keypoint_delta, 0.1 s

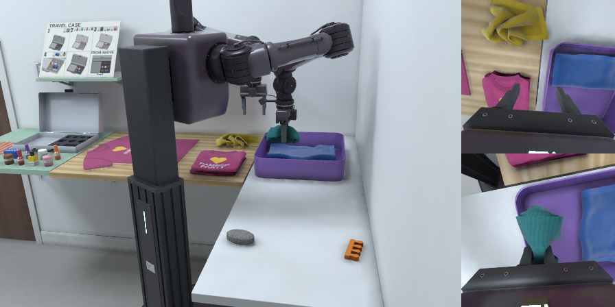R 187 492 1550, 0 100 -1, 30 1 95, 15. L 84 443 1795, 0 100 0, 98 0 -21, 74. Base. Camera 645, -1 33 94, 100 4 0

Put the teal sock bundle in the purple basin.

R498521545504500509496500496 L500500500 B500500500
